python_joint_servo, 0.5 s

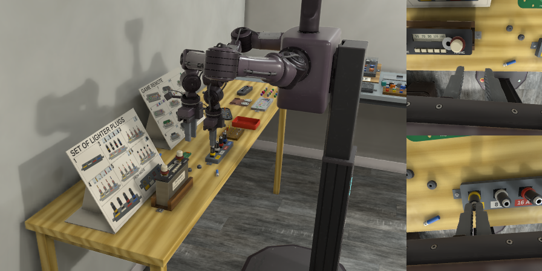R joints 90 3 -111 91 -69 0 -3, 403 43 885, 0 0 -100, 2 -100 0, 5. L joints 121 63 -123 122 -78 8 142, 400 279 1009, 0 0 -100, -6 -100 0, 32. Torso joints 779. Base. Camera -217 1651 1661, 35 -85 -40, -92 -39 1
right.servo_j([1.578, 0.053, -1.944, 1.593, -1.200, -0.004, -0.050])
right.gripper.move(0.005)
left.servo_j([2.108, 1.097, -2.152, 2.124, -1.369, 0.148, 2.481])
left.gripper.move(0.032)
torso.move(0.779)
base.move(0.000, 0.000, 0.000)

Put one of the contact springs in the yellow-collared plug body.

right.servo_j([1.571, 0.052, -1.949, 1.588, -1.194, -0.009, -0.054])
right.gripper.move(0.006)
